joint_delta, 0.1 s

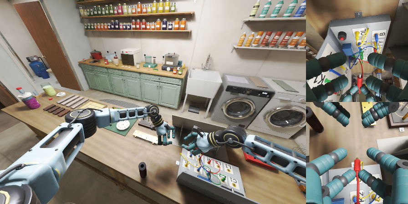R joints 79 50 -93 107 -86 45 -119, 483 -54 233, 16 60 -79, 98 -19 5, 27, tips 19 -22 131, 19 22 131, -19 9 128, -19 -9 128. L joints 75 33 -92 80 -65 60 21, 498 33 194, -14 -59 -80, 97 -23 0, 24, tips 19 20 109, 19 -20 109, -19 -20 109, -19 20 109. Torso joints 873. Base. Camera 139 27 729, 77 25 -59, 30 -95 0

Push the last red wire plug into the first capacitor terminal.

R540552485514495614493501i500500500m500493496r500507496 L510513506504507516497501t500499500i500500501m500500499r500499500 B500500500
